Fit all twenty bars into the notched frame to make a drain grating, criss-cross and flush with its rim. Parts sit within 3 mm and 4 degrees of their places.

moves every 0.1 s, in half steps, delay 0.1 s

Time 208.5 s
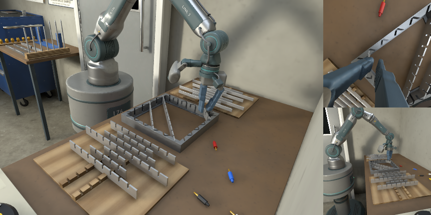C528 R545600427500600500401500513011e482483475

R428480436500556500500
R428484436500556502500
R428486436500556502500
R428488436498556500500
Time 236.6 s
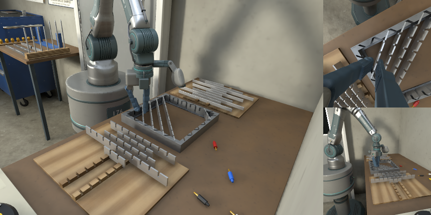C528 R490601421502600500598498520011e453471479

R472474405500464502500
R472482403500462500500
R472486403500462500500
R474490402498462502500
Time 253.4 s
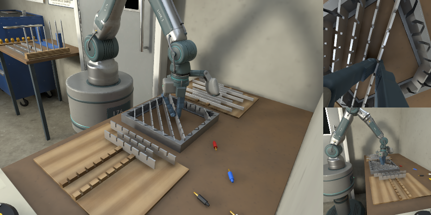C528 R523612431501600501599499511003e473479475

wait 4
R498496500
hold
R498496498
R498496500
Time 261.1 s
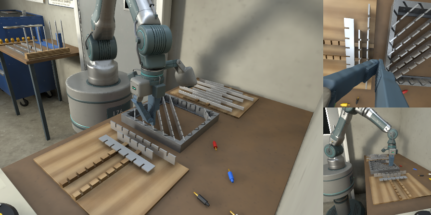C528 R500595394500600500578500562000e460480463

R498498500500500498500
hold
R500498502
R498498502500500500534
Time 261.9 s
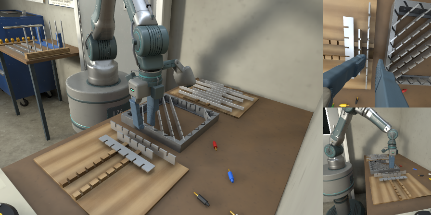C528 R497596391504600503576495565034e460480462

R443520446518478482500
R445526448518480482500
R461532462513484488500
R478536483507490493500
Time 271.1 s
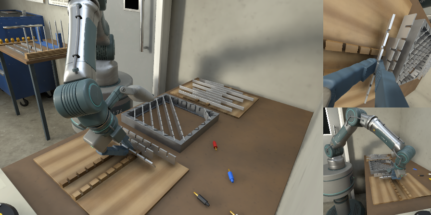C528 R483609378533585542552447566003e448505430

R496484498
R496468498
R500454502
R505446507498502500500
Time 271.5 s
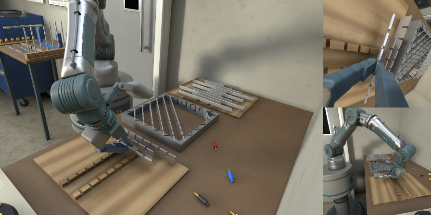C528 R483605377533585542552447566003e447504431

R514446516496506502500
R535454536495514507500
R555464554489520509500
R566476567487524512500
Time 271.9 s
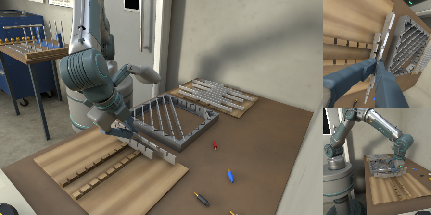C528 R488596382533587537559451564003e448496438

R569482572486528514500
R571488574488530516500
R571490574488530516500
R571496574488528516500
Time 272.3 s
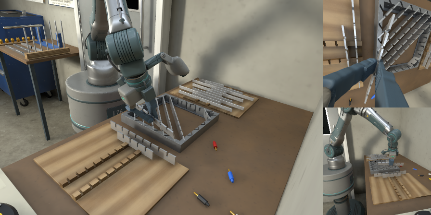C528 R503593397529593521577464554003e454483455

R572498576490528515500
R572500576492528517500
R571502574492530517500
R571508574492530519500
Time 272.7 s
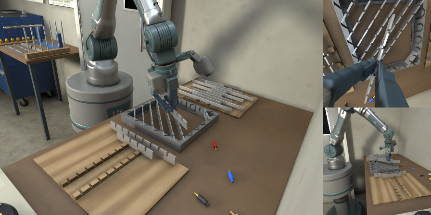C528 R519594412519598509590479538003e461477469

R570512576494528519500
R567518572496528517500
R560524565496526515500
R542530549497520510500
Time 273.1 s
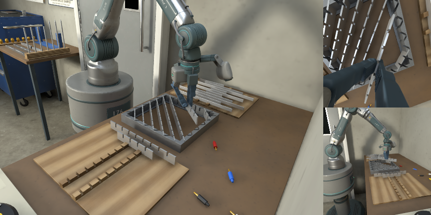C528 R534598428506600501598494518003e471477477

R526530529499512506500
R509518511
hold
R496496502
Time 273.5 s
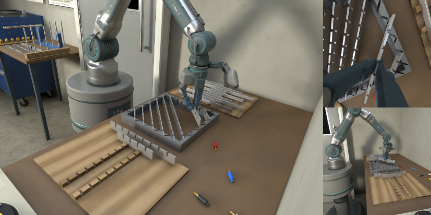C528 R540604433502600500599498511003e478480478

hold
hold
hold
R498498498
hold
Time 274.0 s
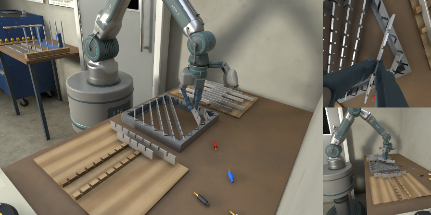C528 R539603433502600500599498511003e478480478

R498498498
hold
hold
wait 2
R498498500496500500500
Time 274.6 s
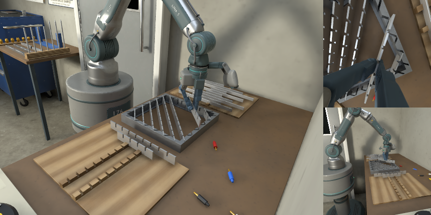C528 R539604433502600500599498511003e478480477

R498500498
R498502500496500500500
R498504500
R498504500
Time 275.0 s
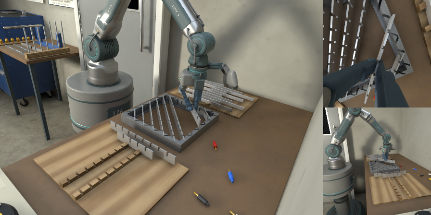C528 R539605433502600498599499511003e479480478

R498502502
R497502504
R497500506502500500500
R497500504504500500500
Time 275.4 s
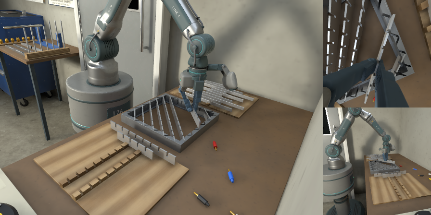C528 R539606433502600498599499511003e479481478

R498504500506500499500
R498506500
R498506500
R498506502
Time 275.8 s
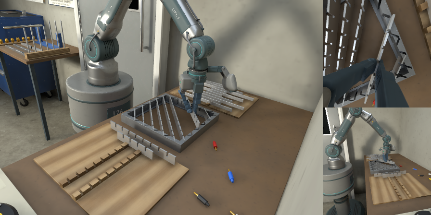C528 R539608433502600501599498511003e480481476

R498506502
R498506500
R498506500
R498506500
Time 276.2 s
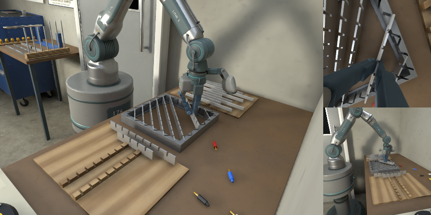C528 R539610433502600501599498511003e481482476

R498506500
R498508500
R498508502
R498506502
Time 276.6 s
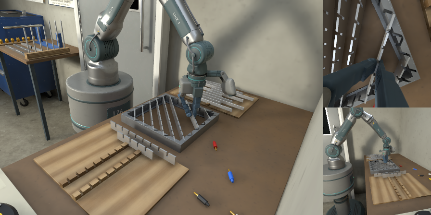C528 R539612433502600501599498511003e482483475

R498502500
hold
hold
hold
R498498502500500502510
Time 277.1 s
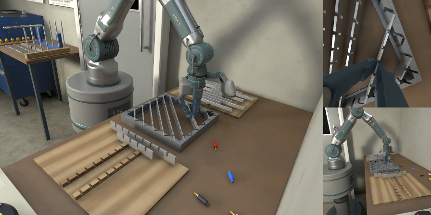C528 R539613433502600501599498511003e482484475

R498498502500500502505
hold
hold
R498498500
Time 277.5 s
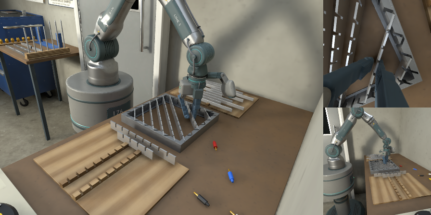C528 R539613433501600501599499511011e483484474

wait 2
R500494502
R502488502500500498500
R502472502
R498458498
R489450491500496500500
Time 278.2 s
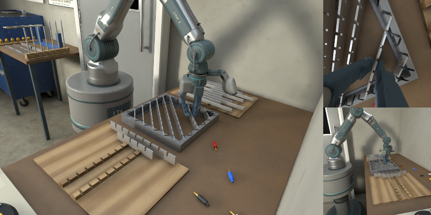C528 R540609433502600501599498511011e482483475

R478452481500492500500
R459456461500482500500
R439462443500474502500
R427470432500470502500
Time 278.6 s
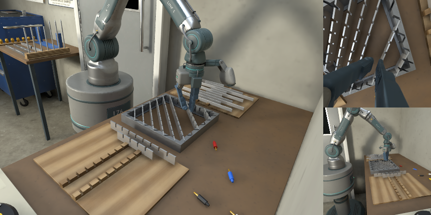C528 R533600427502600501598498521011e475479477

R425480428500468500500
R423484429500466500500
R423488429500466502500
R425492427498468502500
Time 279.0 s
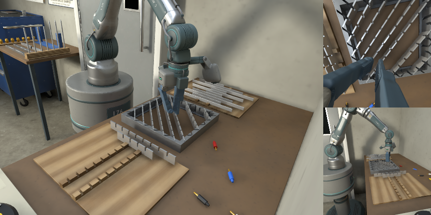C528 R515596410501600502589498546011e466478470

R425496427498468502500
R423500429498466502500
R423504429498466502500
R427512432498468500500
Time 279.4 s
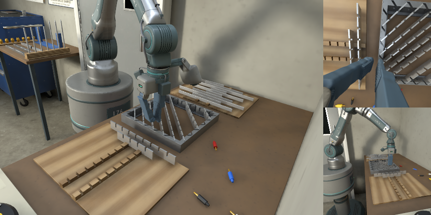C528 R501596396500600501576499565011e461479465

R434520437498472500500
R455528457498480502500
R475530477498488502500
R491520491
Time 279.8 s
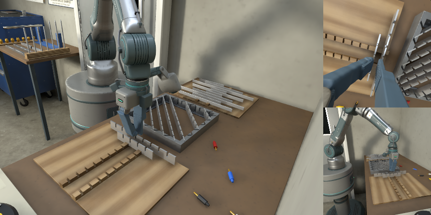C528 R489601384500600501563499577011e458483457

hold
hold
R500496504
hold
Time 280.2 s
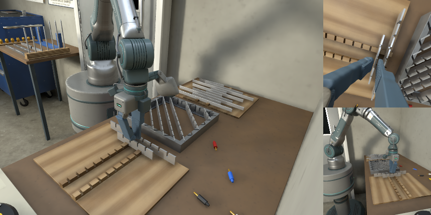C528 R488603383500600500562500578011e458484455

hold
R500496504
hold
hold
R500498504
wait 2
R502504502500498500500
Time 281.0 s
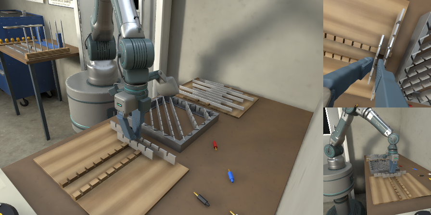C528 R488603384500600500563500578011e458484455

R502512500
R502518500
R500522502
R498524504
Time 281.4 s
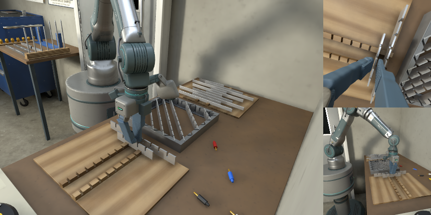C528 R488606383499600501562500579011e458485454

R498524502
R498516500
R498510498
hold
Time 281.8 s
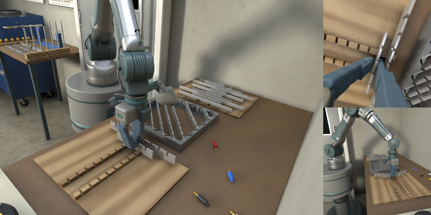C528 R488611383499600501562500579011e459487451

hold
hold
R500496502500500500489
hold
hold
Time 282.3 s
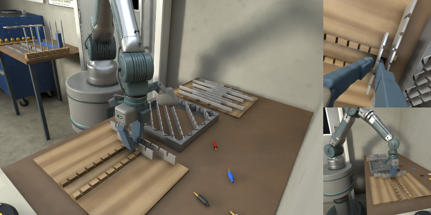C528 R488611383499600501562500579011e459487451

hold
hold
hold
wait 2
R498478504
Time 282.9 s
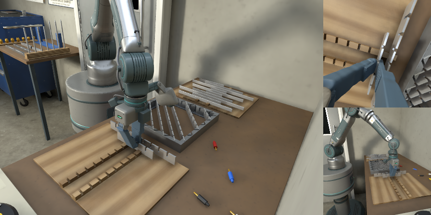C528 R488611383499600501562500579003e459487451

R500460504
R503444506500502500500
R509442511500504500500
R529448527500512500500
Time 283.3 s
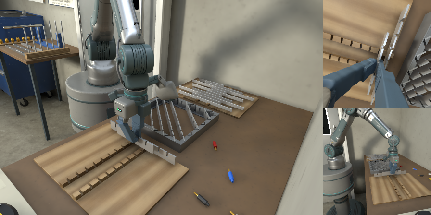C528 R488605383500600501562500578003e458485454

R550462546500520500500
R568472560500524500500
R575478568500528500500
R577486571502530500500
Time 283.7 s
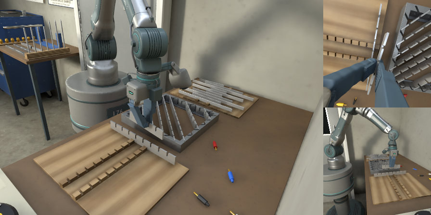C528 R498596391500600500572500569003e460480462

R577490571502530498500
R577492571500530498500
R577496571500530498500
R579500571502530498500
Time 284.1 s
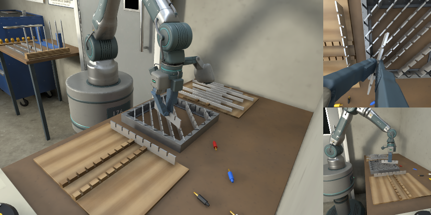C528 R515594406500600501586500551003e466478469

R579502569502530498500
R577506569502530498500
R575512570500528498500
R572518566500528498500
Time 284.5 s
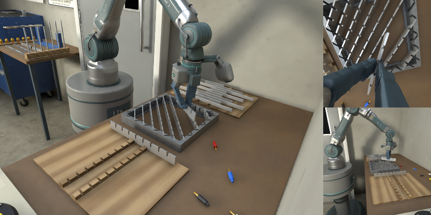C528 R532595421500600501595499531003e473479474

R567524558500526498500
R547530543502518498500
R525530525502510498500
R507518509
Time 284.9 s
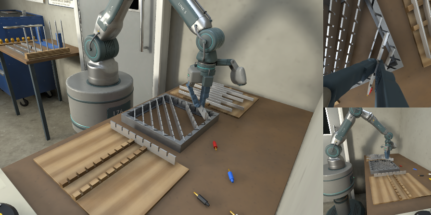C528 R546601433501600501599499513003e482482477

R500504504
hold
hold
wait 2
R496498498
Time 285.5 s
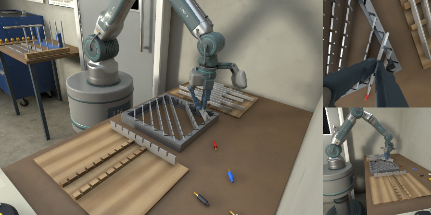C528 R548604434502600502599498511003e483483477

R496498497
hold
hold
hold
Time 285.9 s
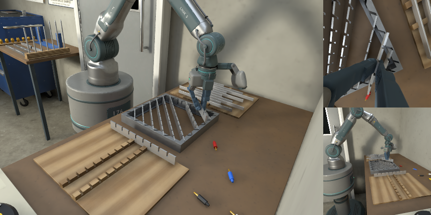C528 R547604434502600502599498511003e483483477

R498496500498500500500
R500498498494502499500
R500500498492502499500
R498502498
R496504500
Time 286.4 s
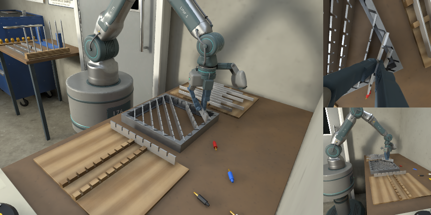C528 R547604433502600498599498510003e483483477

R496506500
R496504502
R497502504
R498500504502500500500
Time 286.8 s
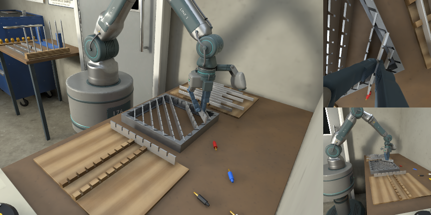C528 R547606433502600498599498510003e484483477

R498498502504500500500
R498502502504500500500
R498506502
R498506502502500500500
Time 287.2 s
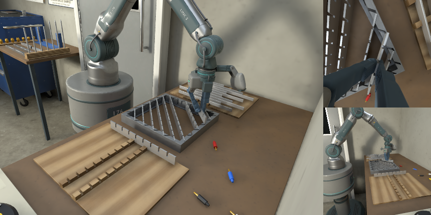C528 R547607434502600500599498510003e484484477

R498506500
R498508500
R498508502
R498506502
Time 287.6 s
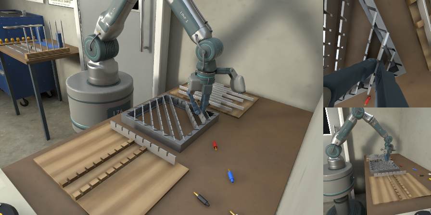C528 R547609434502600501599498510003e485485476

R498506500
R498508500
R498508500
R498504500
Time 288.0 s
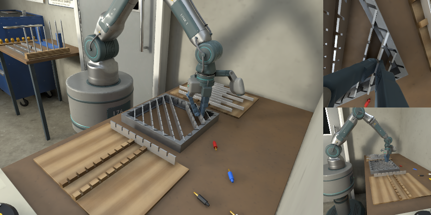C528 R547611434502600501599498511003e486486475

hold
hold
hold
R498498502500500502510
R498498502500500502505
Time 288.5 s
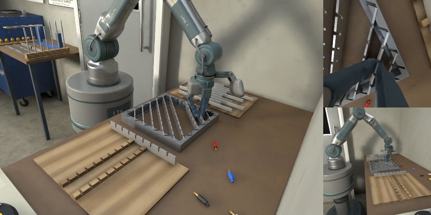C528 R547612434502600501599498511003e486486475

hold
hold
hold
hold
R500494500500500498500
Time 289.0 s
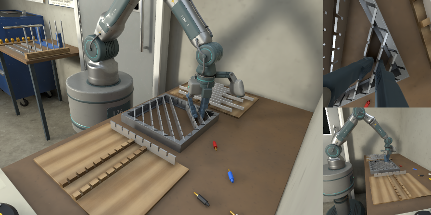C528 R547612434501600501599499511011e487486475

R502488500
R502474502
R498460500
R487452492500496500500
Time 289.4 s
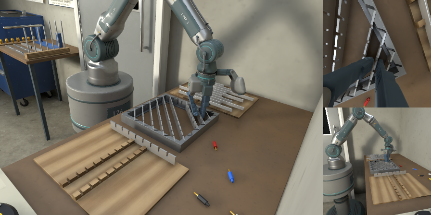C528 R548609434502600501599498511011e486485475

R471454477500490500500
R451460460500480500500
R433464446500474500500
R422472439500470502500
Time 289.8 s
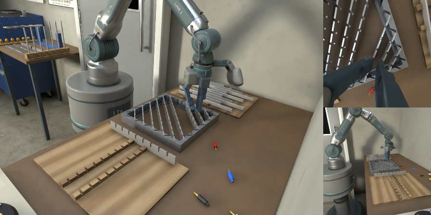C528 R540600428502600501598498521011e479481476

R420478437500468502500
R420484435498466502500
R420488435498466502500
R418492435500468502500
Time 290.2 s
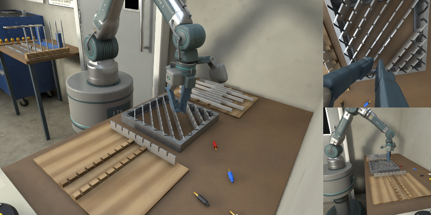C528 R523596414501600501590499544011e470479472

R418496435500468502500
R420500435498466500500
R422504437498466500500
R422512439498470502500
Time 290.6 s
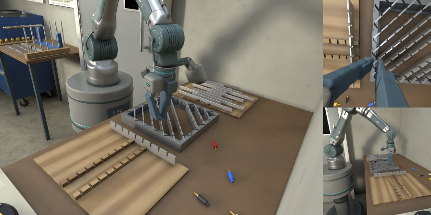C528 R506596400501600501576499565011e463479467

R431520444498472502500
R451528462498480502500
R472530481498488502500
R489518493
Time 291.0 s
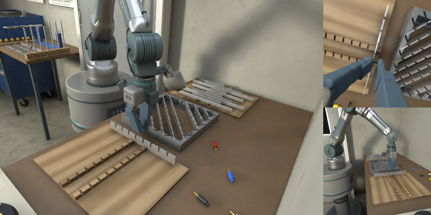C528 R492602389500600501563499578011e459482458

hold
hold
R500498504
R500498504500500500500
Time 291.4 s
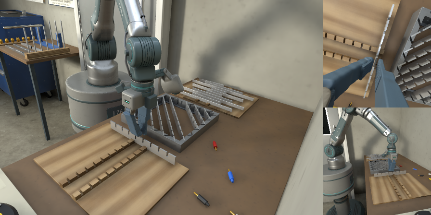C528 R492603389500600500562500578011e459482458

hold
R498500502
R498506502
R500514502
R500522502
